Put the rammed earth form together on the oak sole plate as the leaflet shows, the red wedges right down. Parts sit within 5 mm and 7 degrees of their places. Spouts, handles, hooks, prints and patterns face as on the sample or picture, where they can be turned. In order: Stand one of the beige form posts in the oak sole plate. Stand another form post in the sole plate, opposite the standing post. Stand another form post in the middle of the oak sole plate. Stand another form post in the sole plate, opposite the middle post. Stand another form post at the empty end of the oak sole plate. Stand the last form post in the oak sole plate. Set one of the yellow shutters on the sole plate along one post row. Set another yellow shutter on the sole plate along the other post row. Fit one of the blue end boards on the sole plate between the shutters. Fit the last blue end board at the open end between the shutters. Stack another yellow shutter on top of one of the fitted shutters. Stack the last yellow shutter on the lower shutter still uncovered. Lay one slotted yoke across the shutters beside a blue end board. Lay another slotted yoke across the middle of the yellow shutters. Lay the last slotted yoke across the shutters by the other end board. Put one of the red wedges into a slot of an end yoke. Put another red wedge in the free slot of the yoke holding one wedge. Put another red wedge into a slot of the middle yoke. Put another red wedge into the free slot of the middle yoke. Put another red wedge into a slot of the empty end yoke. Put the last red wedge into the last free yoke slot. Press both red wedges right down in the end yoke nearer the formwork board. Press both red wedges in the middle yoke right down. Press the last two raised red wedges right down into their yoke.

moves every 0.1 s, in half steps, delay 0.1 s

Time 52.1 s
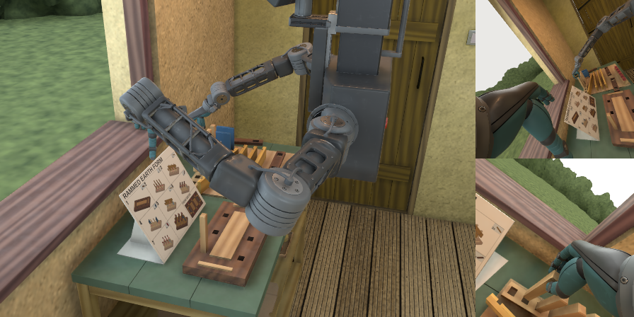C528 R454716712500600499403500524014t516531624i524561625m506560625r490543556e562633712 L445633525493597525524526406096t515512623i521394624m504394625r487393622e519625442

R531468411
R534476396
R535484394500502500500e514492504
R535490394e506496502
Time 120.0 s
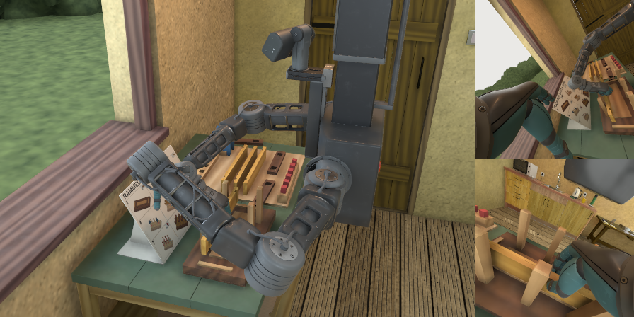C528 R483748606507598518596498473010t515533624i524558625m509558625r490543556e512676663 L445669525493597525524526406096t515512623i521394624m504394625r487393622e519661442

hold
hold
hold
hold
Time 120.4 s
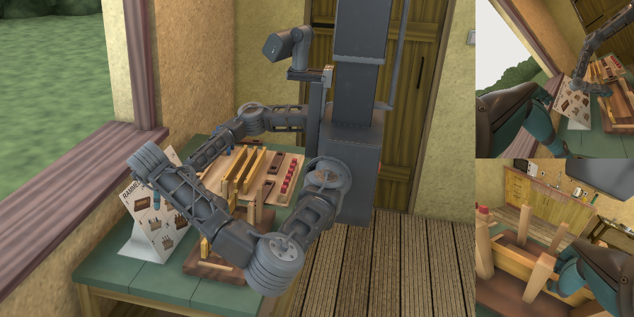C528 R483750606507598518596498473010t516533624i524558625m509558625r490543556e512676663 L445669525493597525524526406096t515512623i521394624m504394625r487393622e519662442

Ri499490496m496482490
hold
hold
R500508504498502506500i498492497m495481489
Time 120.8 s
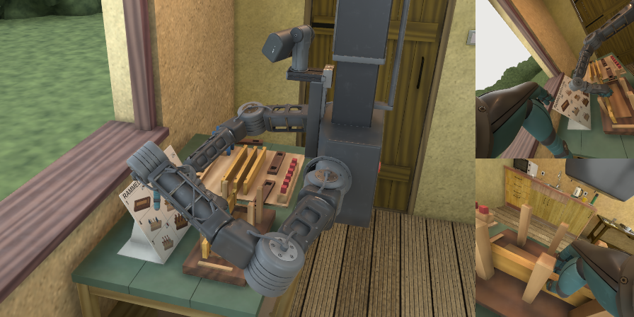C528 R483749606507598518596498473010t516533624i525558625m510558625r490543556e512676663 L445669525493597525524526406096t515512623i521394624m504394625r487393622e519662442

R500516507498502511500
R502518508t503529488m497482490
R500516504501500503500i498491497m501486493
R500512504m504488494
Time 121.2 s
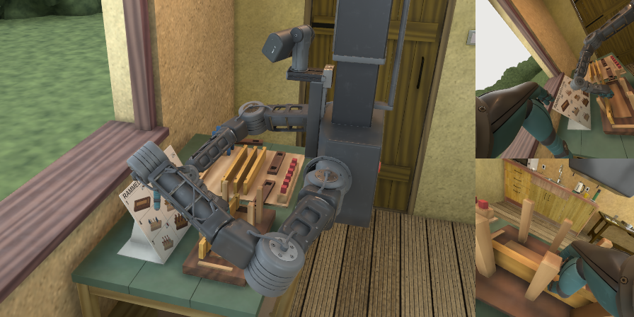C528 R483753608502598517596503472010t513533624i525559625m501558625r490543556e513677665 L445669525493597525524526406096t515512623i521394624m504394625r487393622e519662442

R501506506
R501506506t504528488i498490496m501485492
R501508503501500498500m499483491
R500510500502500497500
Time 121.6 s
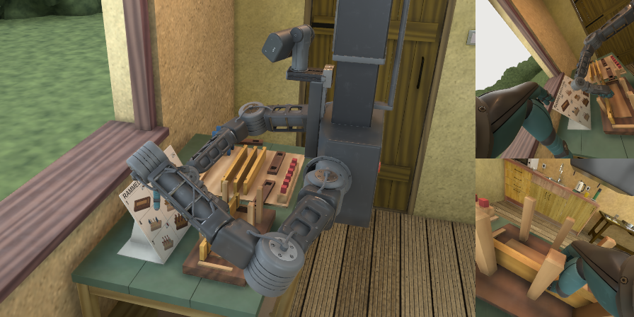C528 R483754608502598517596503472010t516533624i525559625m508558625r490543556e513678665 L445669525493597525524526406096t515512623i521394624m504394625r487393622e519662442

R500510500
R502512501502500497500i497491497m495482491
R502514501
R503516499502500497500m497483491
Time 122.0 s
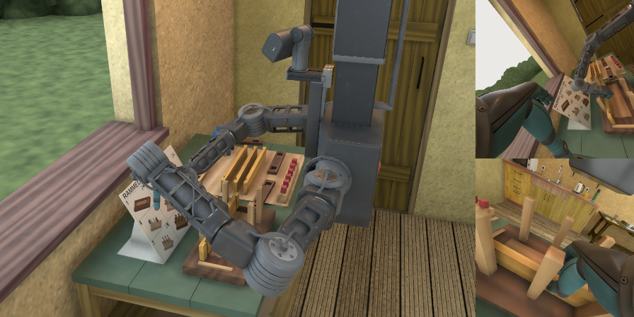C528 R483754608504598519596501472010t516533624i525558625m506558624r490543556e513678663 L445669525493597525524526406096t515512623i521394624m504394625r487393622e519662442

R502518497m500485493
Rm503486494
Rt503529488i497487495
hold
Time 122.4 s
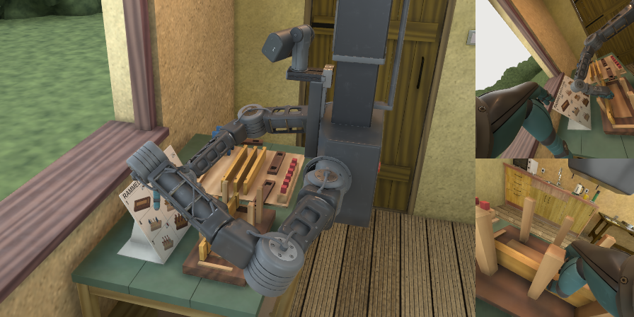C528 R483754608505598519596500472010t517534624i524559625m507558625r490543556e512679662 L445669525493597525524526406096t515512623i521394624m504394625r487393622e519662442

hold
hold
R503498502
R503484502m498485493
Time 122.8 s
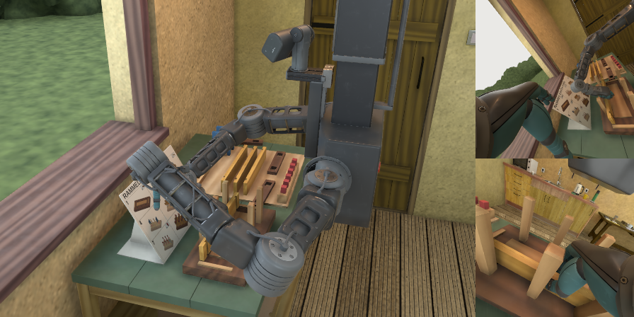C528 R483754608505598519596500472010t518533624i523559625m508558625r490543556e512679663 L445669525493597525524526406096t515512623i521394624m504394625r487393622e519662442

R502476501
R498474499
R498484499e497488498
Ri498488496m497484492e498488499
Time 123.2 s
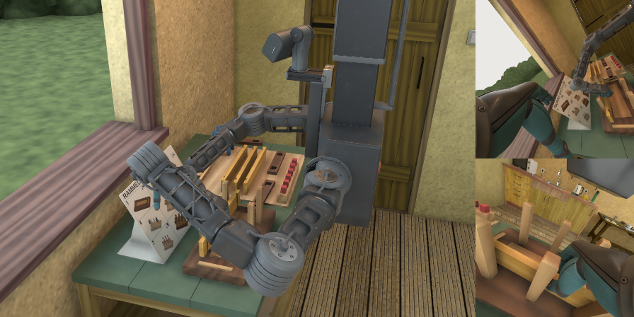C528 R483750608505598519596500472010t518533624i523559625m507558625r490543556e512677664 L445669525493597525524526406096t515512623i521394624m504394625r487393622e519662442

hold
hold
Ri498487495m502486493
hold
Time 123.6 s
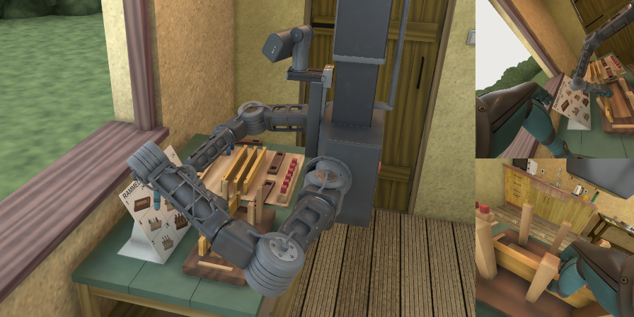C528 R483750608505598519596500472010t516534624i523559625m503558625r490543556e512676664 L445669525493597525524526406096t515512623i521394624m504394625r487393622e519662442

hold
Rt503528488m500485492
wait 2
R500494496506496499500
R501490491507492497500
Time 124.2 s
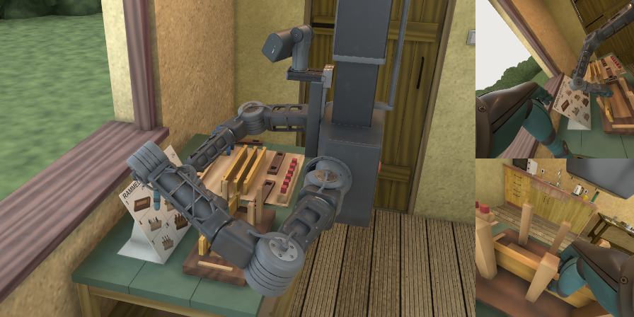C528 R483750608506598521596500473010t516534624i523559625m504558625r490543556e512676663 L445669525493597525524526406096t515512623i521394624m504394625r487393622e519662442

R499492490506494499500
hold
hold
hold
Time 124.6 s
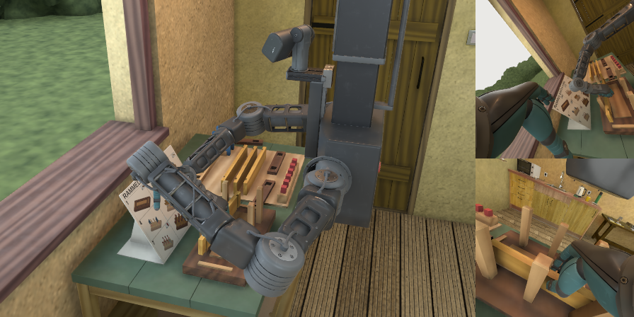C528 R483749606505597523597500475010t517534624i523559625m504558625r490543556e511675661 L445669525493597525524526406096t515512623i521394624m504394625r487393622e519662442

R500498500
hold
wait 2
R501494503498492499500
R502490504497488498500
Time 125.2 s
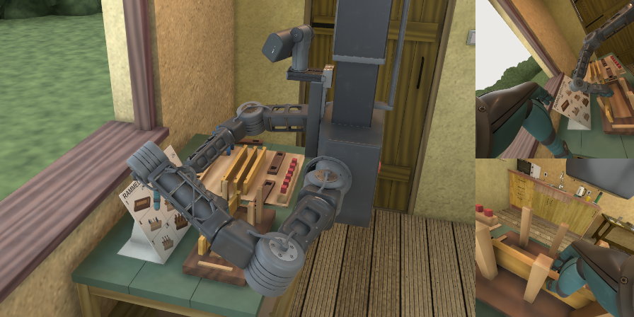C528 R483749607505597523597500477010t517534624i523559625m504558625r490543556e511675661 L445669525493597525524526406096t515512623i521394624m504394625r487393622e519662442

R501490503499492497500
hold
R500498500500498500500t501528488i499488495m501487494
R500500500
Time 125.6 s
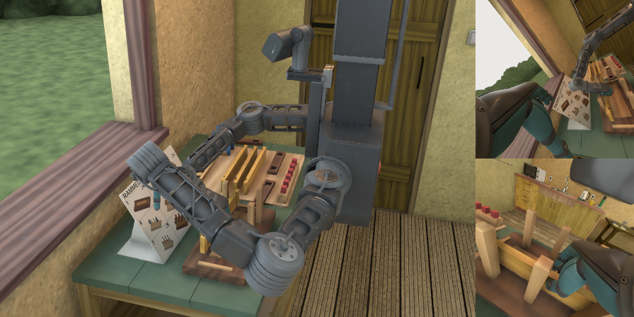C528 R483747607506597522598499481010t517534624i523559625m504557625r490543556e511675661 L445669525493597525524526406096t515512623i521394624m504394625r487393622e519662442

R500500500500500500500
Rm500485492
hold
hold
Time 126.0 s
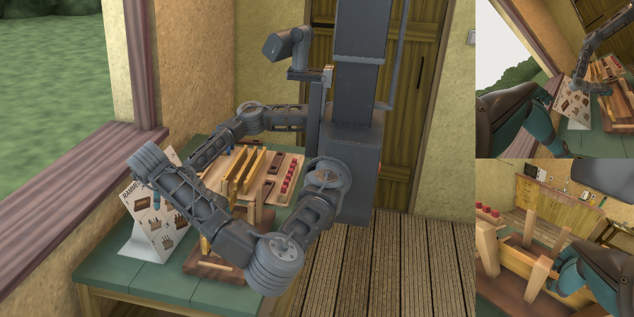C528 R483748607505597522598499481010t517534624i524559625m504558625r490543556e511675661 L445669525493597525524526406096t515512623i521394624m504394625r487393622e519662442

R499510502498502506500i498489496m501486493
R500522504498504511500
R500524504499504509500
R499520502500502504500m499484492
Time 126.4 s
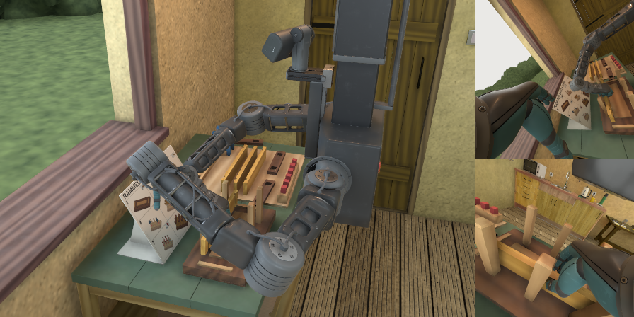C528 R483751608501598521598503479010t517534624i524559625m506558625r490543556e512676663 L445669525493597525524526406096t515512623i521394624m504394625r487393622e519662442

R502514501
R502512504m500485493
R501508506m502488494
R500506504
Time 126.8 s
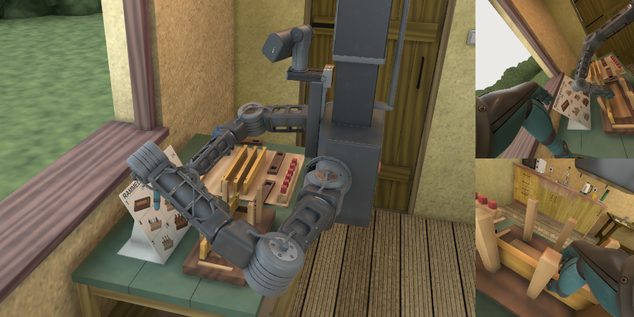C528 R483754608500598520598504479010t516534624i524559625m503558625r490543556e512677663 L445669525493597525524526406096t515512623i521394624m504394625r487393622e519662442

R500506504501500498500m501486493
R501506503
R500508500501500498500
R500512500504500498500
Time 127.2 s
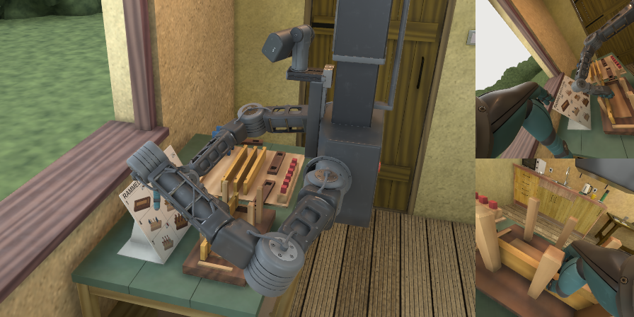C528 R483754608501598521598503479010t517534624i524559625m504558625r490543556e512678662 L445669525493597525524526406096t515512623i521394624m504394625r487393622e519662442

R501512498
R502514497501500498500
R503516499501500498500
R500508500501500498500
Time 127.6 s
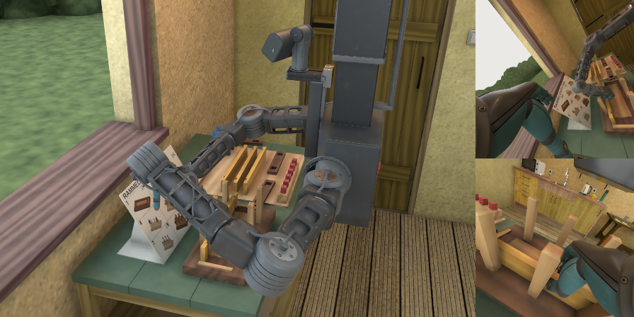C528 R483756608502597522598502479010t517534624i524559625m504558625r490543556e512679661 L445669525493597525524526406096t515512623i521394624m504394625r487393622e519662442

R501510498
hold
hold
hold
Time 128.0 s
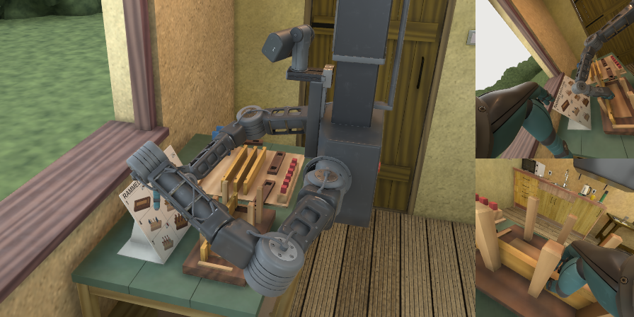C528 R483756608503597523598502479010t517534624i524559625m504558625r490543556e511679660 L445669525493597525524526406096t515512623i521394624m504394625r487393622e519662442

hold
hold
hold
R503492499e499488502
R503474499
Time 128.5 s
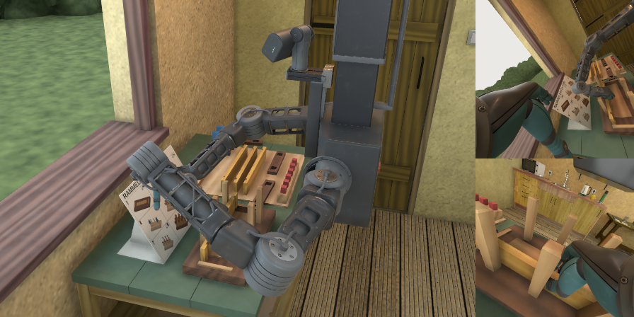C528 R483756608503597523598502479010t517534624i524559625m504558625r490543556e511678660 L445669525493597525524526406096t515512623i521394624m504394625r487393622e519662442

R500464500
R498466499
R500480500
hold
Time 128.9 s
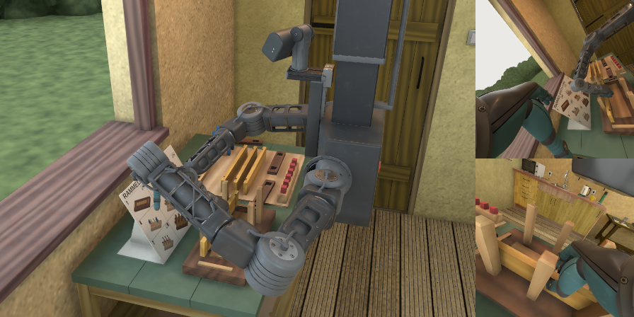C528 R483750608503597523598502479010t517534624i524560625m504558625r490543556e511675662 L445669525493597525524526406096t515512623i521394624m504394625r487393622e519661442

hold
hold
R498498499
hold
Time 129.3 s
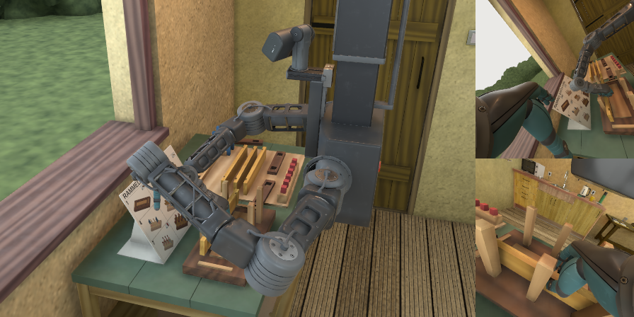C528 R483749608503597523598502479010t517534624i524560625m504558625r490543556e511675662 L445669525493597525524526406096t515512623i521394624m504394625r487393622e519661442

hold
hold
R500508500498498503500t501527489
R499516497497496505500
R501520498
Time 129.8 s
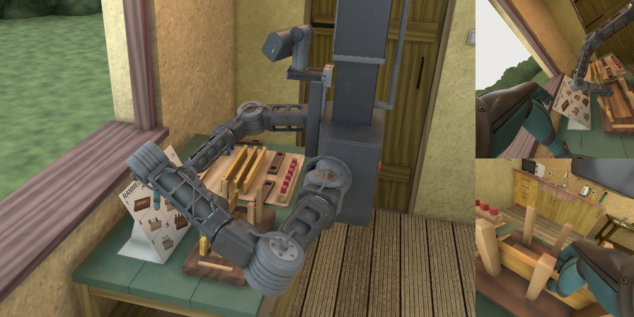C528 R483751608501598521598503480010t517534624i524560625m504558625r490543556e512676662 L445669525493597525524526406096t515512623i521394624m504394625r487393622e519661442

R500516500499500502500
R500510504
R501506506
R501504503
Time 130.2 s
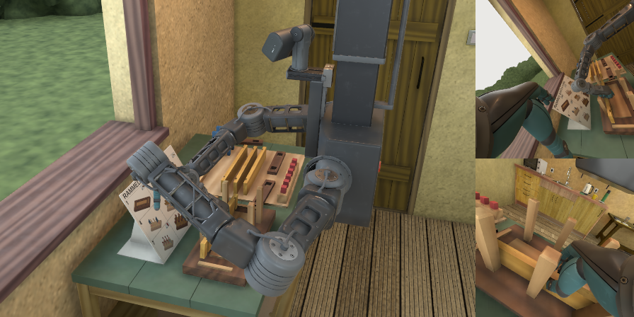C528 R483754608500598521598504480010t517534624i524560625m504558625r490543556e512677662 L445669525493597525524526406096t515512623i521394624m504394625r487393622e519661442

R500504500501500498500
R498506499
R498506499502500497500
R498504499
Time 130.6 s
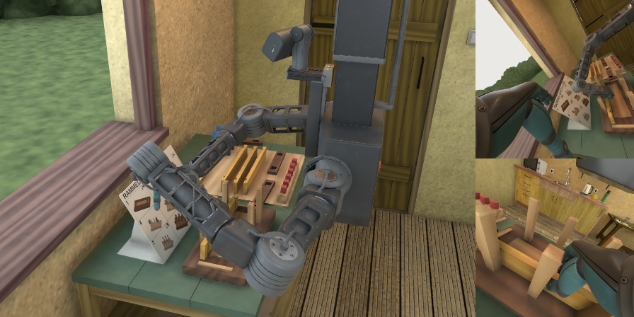C528 R483755608501598522598503480010t517534624i524560625m504558625r490543556e512678661 L445669525493597525524526406096t515512623i521394624m504394625r487393622e519661442

R499504497
R500506500501500498500
R500506500
R499506497501500498500
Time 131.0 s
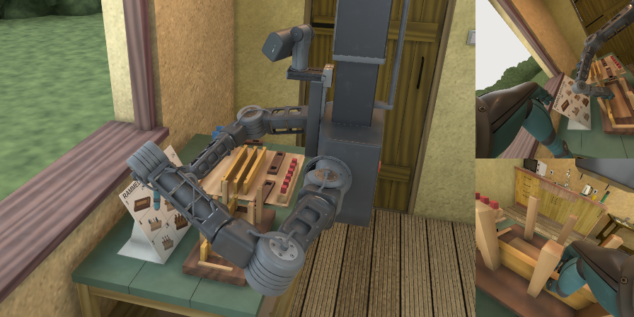C528 R483756608503597522598502480010t517534624i524560625m504558625r490543556e512679660 L445669525493597525524526406096t515512623i521394624m504394625r487393622e519661442

R498504499501500498500
R498502499
hold
hold
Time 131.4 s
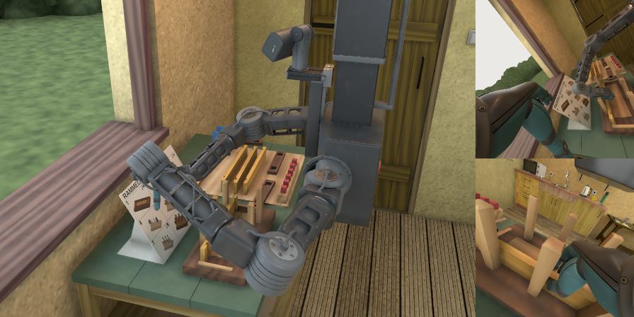C528 R483757608503597523598501480010t517534624i524560625m504558625r490543556e511680659 L445669525493597525524526406096t515512623i521394624m504394625r487393622e519661442

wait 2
R502504501t500514495i499494498m501492496
Rt500501500i500499500m500499500
Rt500498500i500502500m500502500
Rt500497500i500505500m499505500
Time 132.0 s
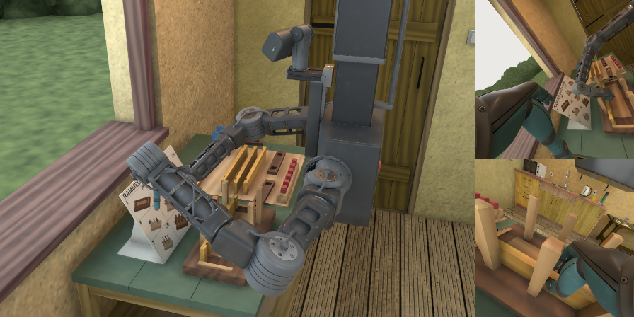C528 R483757608503597523598501480013t517531625i524560625m504559625r490543556e511680659 L445669525493597525524526406096t515512623i521394624m504394625r487393622e519661442

Rt499495500i500508500m500508500r500499502
Rt498495500i500505500m501507500r500499505
Rt498497500m502504500r500499506
Rr500499506
